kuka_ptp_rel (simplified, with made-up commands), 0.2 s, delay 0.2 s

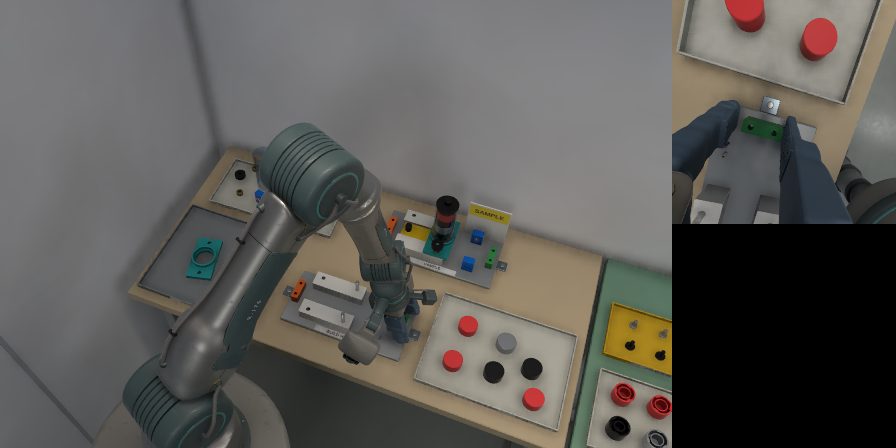R joints 15 38 125 -42 16 -75, 456 -160 31, 3 -20 -98, -98 -19 1, 54. Torso joints 249. Base. Camera -148 -421 1261, 50 35 -79, 55 -84 -2

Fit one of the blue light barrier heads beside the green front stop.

PTP_REL {A1 -1.21, A2 -2.94, A3 -0.25, A4 6.48, A5 2.31, A6 -8.01}
